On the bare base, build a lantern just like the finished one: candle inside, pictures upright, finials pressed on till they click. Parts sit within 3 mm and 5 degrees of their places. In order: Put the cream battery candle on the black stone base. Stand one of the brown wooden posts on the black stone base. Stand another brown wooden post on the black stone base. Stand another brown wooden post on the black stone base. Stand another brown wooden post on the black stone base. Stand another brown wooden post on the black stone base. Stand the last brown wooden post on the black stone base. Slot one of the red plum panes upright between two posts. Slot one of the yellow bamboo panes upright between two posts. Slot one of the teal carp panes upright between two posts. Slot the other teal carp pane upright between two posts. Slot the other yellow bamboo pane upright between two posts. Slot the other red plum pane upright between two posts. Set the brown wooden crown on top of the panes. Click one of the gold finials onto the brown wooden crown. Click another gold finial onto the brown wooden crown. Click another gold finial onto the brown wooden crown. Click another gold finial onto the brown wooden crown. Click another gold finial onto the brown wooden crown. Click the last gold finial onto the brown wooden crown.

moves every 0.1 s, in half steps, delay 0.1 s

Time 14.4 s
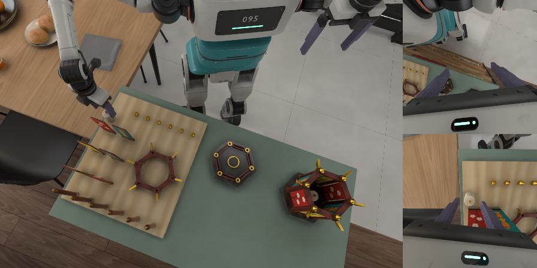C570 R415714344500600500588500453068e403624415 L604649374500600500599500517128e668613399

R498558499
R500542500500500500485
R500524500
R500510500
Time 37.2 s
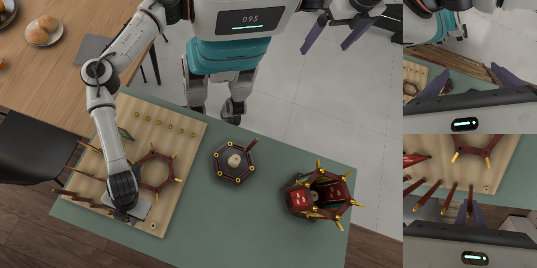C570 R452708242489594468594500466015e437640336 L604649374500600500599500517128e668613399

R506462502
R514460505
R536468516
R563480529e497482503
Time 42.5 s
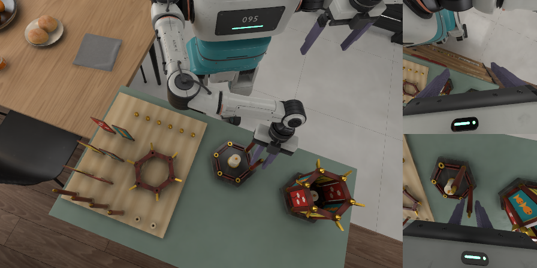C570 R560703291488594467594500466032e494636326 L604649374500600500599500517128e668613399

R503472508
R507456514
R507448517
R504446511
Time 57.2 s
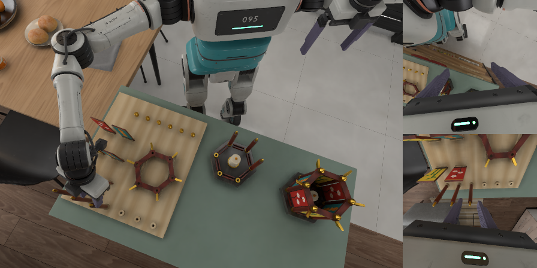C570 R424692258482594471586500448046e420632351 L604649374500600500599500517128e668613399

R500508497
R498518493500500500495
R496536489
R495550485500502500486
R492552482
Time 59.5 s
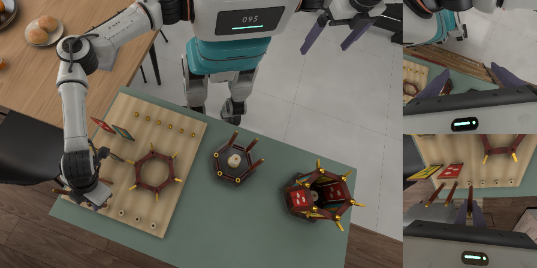C570 R425696254482594471585500448015e423633347 L604649374500600500599500517128e668613399

R596490518
R602498520
R603500522e519486485
R602500520
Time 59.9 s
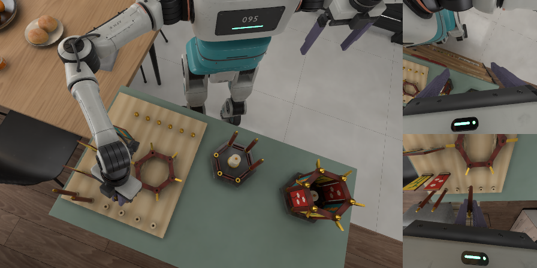C570 R445692258482594471585500448015e425631345 L604649374500600500599500517128e668613399

R602500520
R602502520
R602500520
R602500520
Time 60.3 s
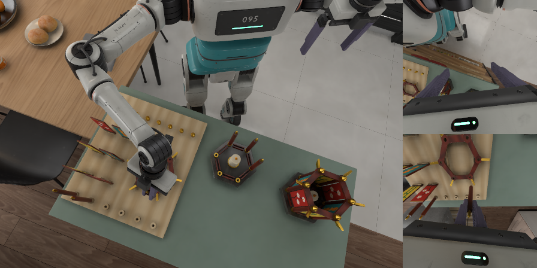C570 R470692263482594471585500448015e432629340 L604649374500600500599500517128e668613399

R602500520
R602500520
R603500522
R602502520
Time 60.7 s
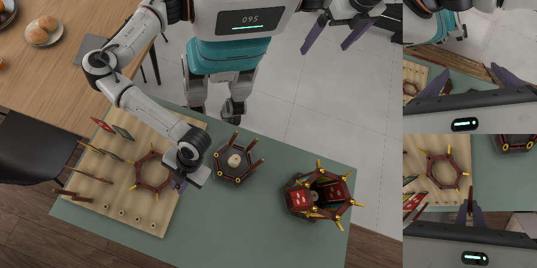C570 R493692268482594471585500448015e443628333 L604649374500600500599500517128e668613399

R602502520
R602500520
R602498520
R602500520
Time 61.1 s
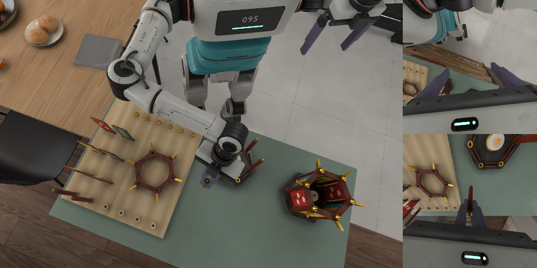C570 R516692272482594471585500448015e459628327 L604649374500600500599500517128e668613399

R600500519
R599502518
R592508517
R569516515
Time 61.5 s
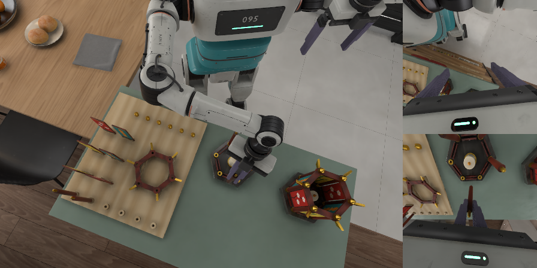C570 R535693276482594471585501448015e478628325 L604649374500600500599500517128e668613399

R543522509
R519522503
R506518500
R500510500
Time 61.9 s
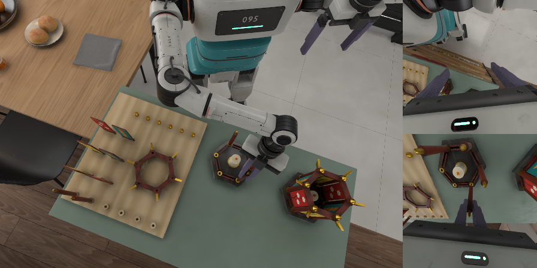C570 R546697278482594471585500448015e488630325 L604649374500600500599500517128e668613399

hold
hold
R500500500
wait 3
R500504500
R499508502
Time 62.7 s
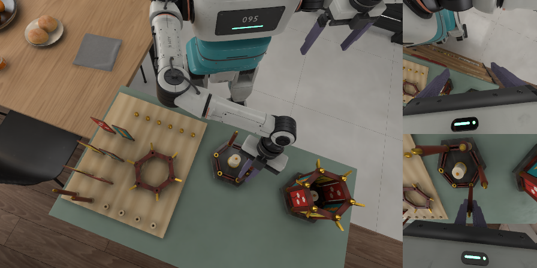C570 R546698278482594471585500448015e488631325 L604649374500600500599500517128e668613399

R499510502
R500510500
R500510500
R502512501
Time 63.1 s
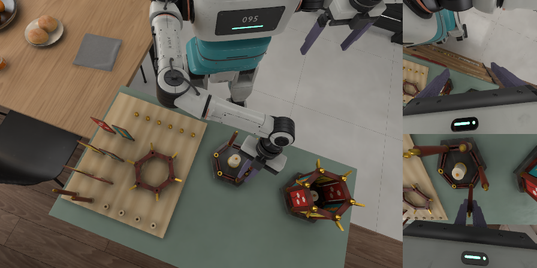C570 R546700279482594471585500448015e488632325 L604649374500600500599500517128e668613399

R500514500
R500514500
hold
hold
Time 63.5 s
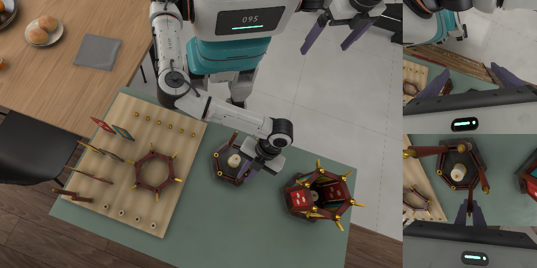C570 R546703279482594471585500448015e488633325 L604649374500600500599500517128e668613399

hold
R500502500500500500517
hold
hold
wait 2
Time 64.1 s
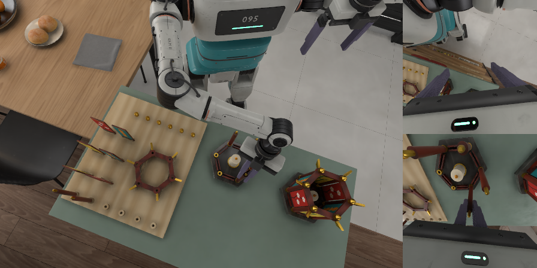C570 R546703279482594471585500448023e488633325 L604649374500600500599500517128e668613399

hold
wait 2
R502488504
R505474507
R508458512
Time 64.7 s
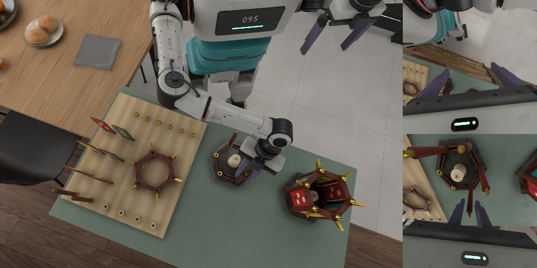C570 R546703279482594471585500448032e488633325 L604649374500600500599500517128e668613399

R510448516
R506448511
R502454504
R487456499
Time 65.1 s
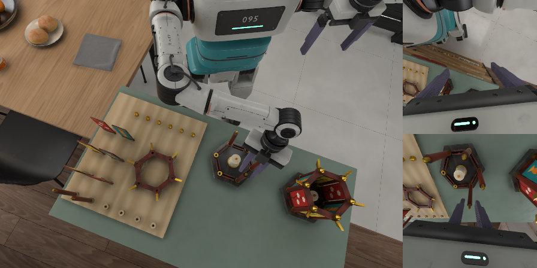C570 R548693282482594470585500448032e488628325 L604649374500600500599500517128e668613399

R467456495500502500503
R440472493
R416490490
R400502487502502501500
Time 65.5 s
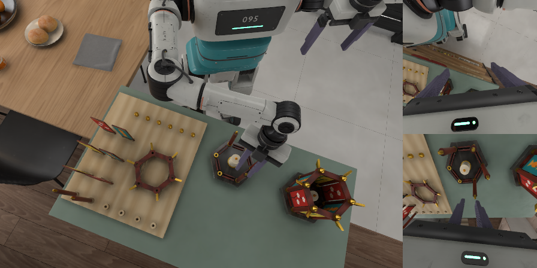C570 R541683281482594470585500447032e481623325 L604649374500600500599500517128e668613399

R394504487
R394504487502502501500e412498516
R394504487500504500503e415498521
R394504487
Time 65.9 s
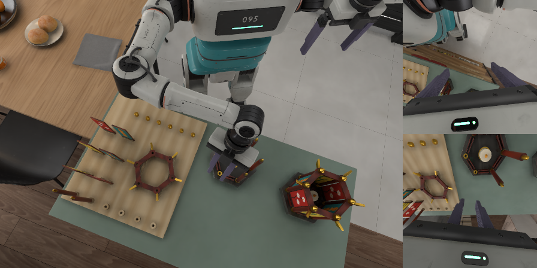C570 R518684278482594471584500446035e461623327 L604649374500600500599500517128e668613399

R393504486502502501500
R393504486502502501500
R394502487
R394502487500504500500
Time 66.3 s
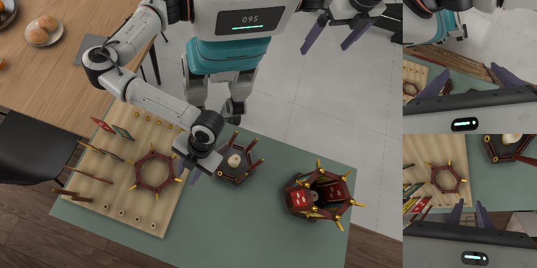C570 R497685275481594472583500445038e443625334 L604649374500600500599500517128e668613399

R394504487500504500503
R394506487
R393504486500502503504
R393502486
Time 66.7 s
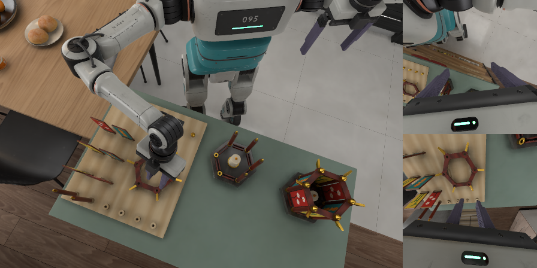C570 R470686272481594472582499443038e429627343 L604649374500600500599500517128e668613399

R394502487500502500500
R394504487500504500500
R394504487e474502530
R394502484499502502500e476500530
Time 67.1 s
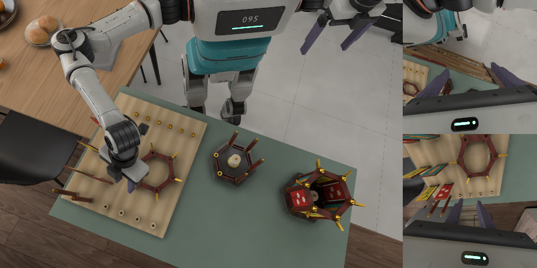C570 R447686269480594473581500442042e420630351 L604649374500600500599500517128e668613399

R393502486499502502504
R394504487
R400506487500502500500
R419512490499504502500
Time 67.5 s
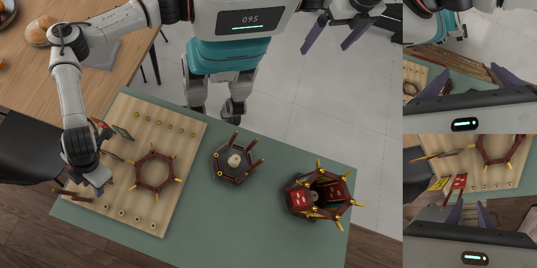C570 R423687265480594473581500441042e416631356 L604649374500600500599500517128e668613399

R443518492
R469520496
R489520498
R497512497
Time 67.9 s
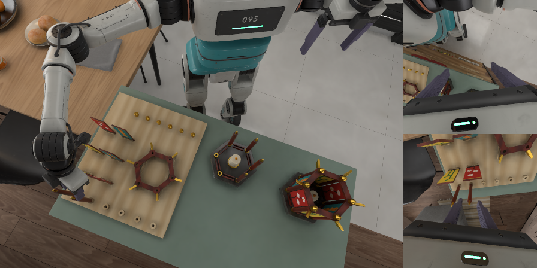C570 R410690264479594473580500440046e416632357 L604649374500600500599500517128e668613399

hold
hold
hold
hold
R500508497
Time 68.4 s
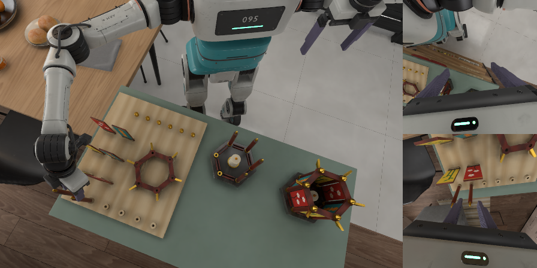C570 R409692263479594473580500440046e416633356 L604649374500600500599500517128e668613399

R498518493501500498495
R494534489
R490546484498500499485
R490552484
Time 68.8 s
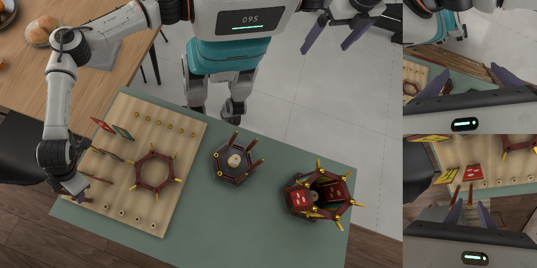C570 R408698261480594473580500440036e417634355 L604649374500600500599500517128e668613399

R491548486
R492536491500500500497
R495522493
hold
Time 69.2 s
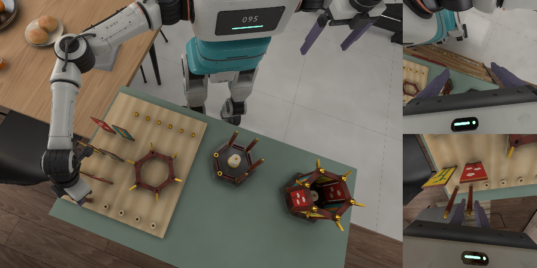C570 R406707259480594473580500439028e419637352 L604649374500600500599500517128e668613399

R498502499
R500500500500500500472
hold
hold
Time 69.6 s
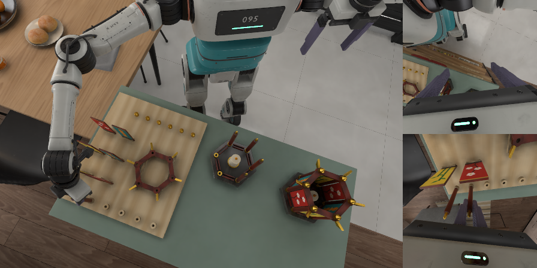C570 R406708258480594473580500439015e419638352 L604649374500600500599500517128e668613399

hold
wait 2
R500488500
R500472500
R504454501
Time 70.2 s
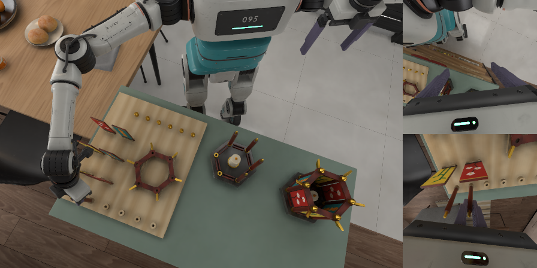C570 R406706258480594473580500439015e419637352 L604649374500600500599500517128e668613399

R512444505
R530446511
R552456519
R576474529e490484515
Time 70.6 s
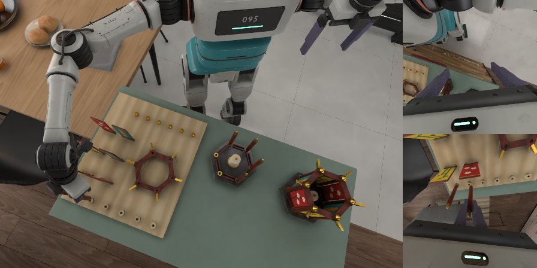C570 R411695260480594473580499439015e418634353 L604649374500600500599500517128e668613399

R592490535
R596498536
R599500536
R599500536
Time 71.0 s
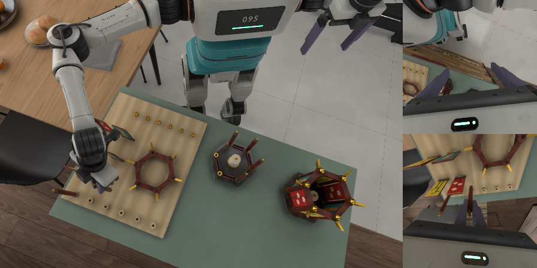C570 R431692268479594472579500439015e416632356 L604649374500600500599500517128e668613399

R599502536
R599502536
R599502536e521486476
R599502536e525488471
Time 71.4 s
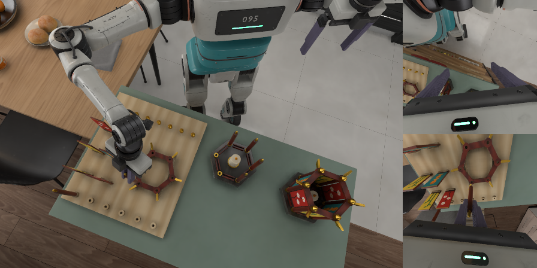C570 R453692276479594472580500439015e418632353 L604649374500600500599500517128e668613399

R599500536e533490465
R599502536
R599500536
R597500538
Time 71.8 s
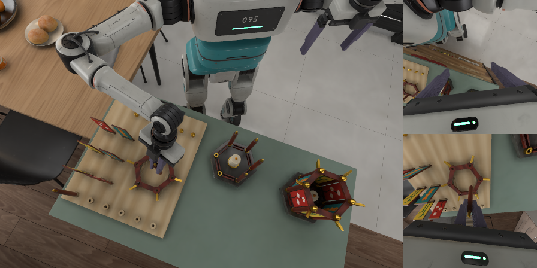C570 R474692284479594473579500439015e425629346 L604649374500600500599500517128e667613399

R597500538
R597502535
R597502535
R599500536
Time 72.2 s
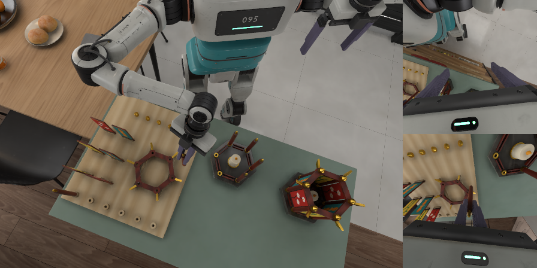C570 R496692292479594473579500439015e437628337 L604649374500600500599500517128e667613399

R599500536500500500500
R593504534
R586508533e578494475
R565514526
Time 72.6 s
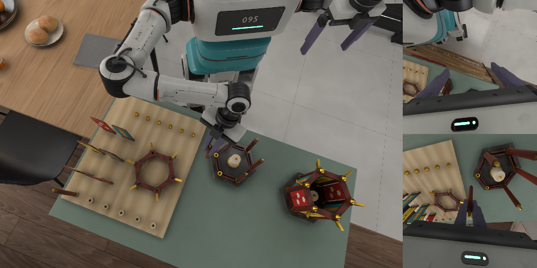C570 R517693300479594473579500439015e455627329 L604649374500600500599500517128e667613399

R541520514
R519524506
R506520502
R500510500
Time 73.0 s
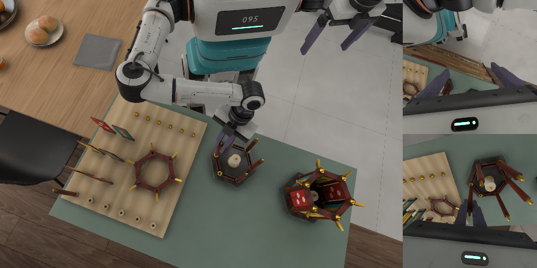C570 R525697303479594473579500439015e464628326 L604649374500600500599500517128e668613399

hold
R500500500
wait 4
R497504500
R497508500
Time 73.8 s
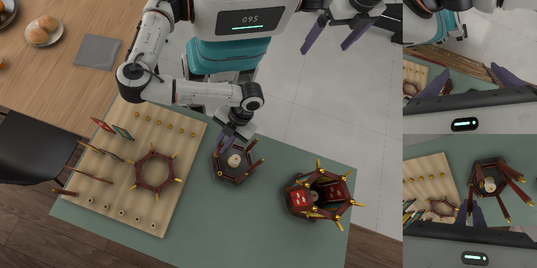C570 R525698303479594473579500439015e464628326 L604649374500600500599500517128e668613399

R499510502
R500510500
R500510500
R500512500
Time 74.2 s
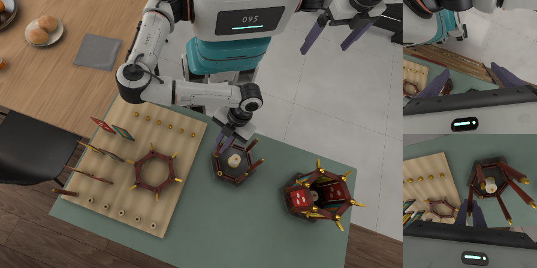C570 R525700303479594473579500439015e464629326 L604649374500600500599500517128e668613399

R500514500
R500514500
R500508500
hold
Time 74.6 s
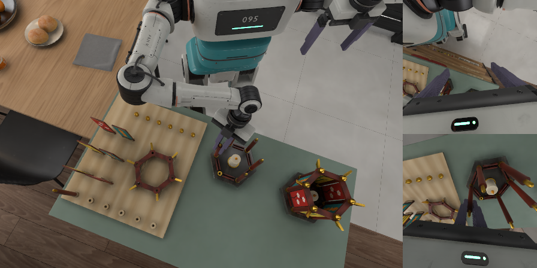C570 R525703303479594473579500439015e464631326 L604649374500600500599500517128e668613399

hold
R500502500500500500517
hold
hold
hold
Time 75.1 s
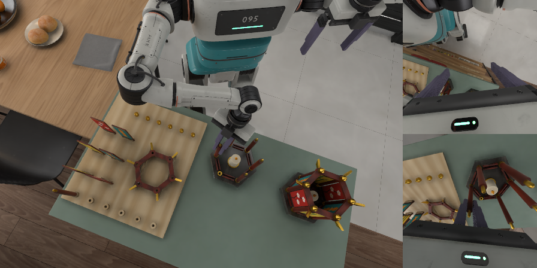C570 R525703304479594473579500439027e464631326 L604649374500600500599500517128e668613399

hold
hold
R502488504
R506472508
